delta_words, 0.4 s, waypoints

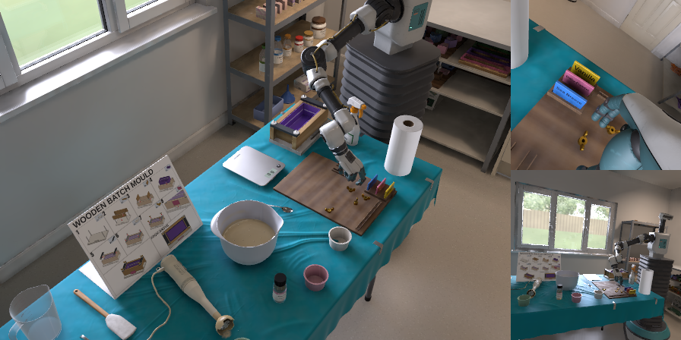R 369 1351 1460, 0 99 16, 80 10 -59, 64, tips 15 7 124, 23 88 125, 6 85 125, -10 40 66, -22 39 60. Base. Camera 1434, 0 67 74, 100 0 0

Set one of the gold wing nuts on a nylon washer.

R left 11 down 9 away 6 tipaway 2 cw 22 tipleft 8 close 32t500517500i500483500m501485500r500500500l500500499 B500500500
